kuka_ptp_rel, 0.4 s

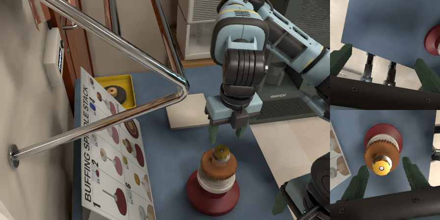R joints 157 50 -103 118 -63 94 160, 416 -221 231, 0 -1 -100, -100 8 0, 60. L joints 149 22 -87 100 -61 98 -100, 429 59 276, 0 0 -100, 0 -100 0, 110. Torso joints 360. Base. Camera 730 188 828, -25 -65 -72, -94 34 2

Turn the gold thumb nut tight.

R: PTP_REL {A1 -0.02, A2 12.98, A3 6.94, A4 6.39, A5 1.75, A6 9.01, A7 -13.50}
L: PTP_REL {A1 -0.04, A2 0.13, A3 0.00, A4 0.04, A5 -0.02, A6 0.00, A7 -0.09}
